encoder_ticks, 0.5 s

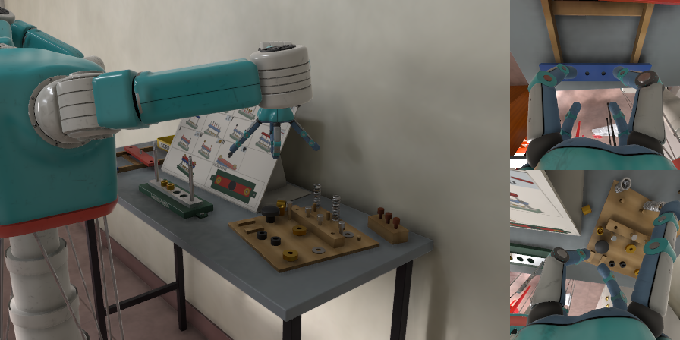R joints 88 60 -74 99 -82 88 1, 482 -234 159, 0 0 -100, -57 -82 0, 19, tips 0 -18 122, 95 0 110, 0 15 121, -95 0 110. L joints 99 100 -112 134 -89 65 1, 312 389 87, 0 0 -100, 66 -75 0, 70, tips 0 42 123, 42 0 123, 0 -42 123, -41 0 123. Torso joints 397. Base. Camera -266 -1102 506, 59 74 -32, 78 -62 -1
3047,2730,1202,3169,1118,3054,2063,19,0,-18,122,95,0,110,0,15,121,-95,0,110,3169,3186,776,3575,1036,2787,2058,70,0,42,123,42,0,123,0,-42,123,-41,0,123,397,0,0,2048

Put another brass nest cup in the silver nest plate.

3020,2730,1165,3157,1091,3005,2033,29,0,-21,123,97,0,108,0,21,123,-97,0,109,3170,3187,777,3576,1038,2789,2058,71,0,42,123,42,0,123,0,-41,123,-42,0,123,396,0,0,2048
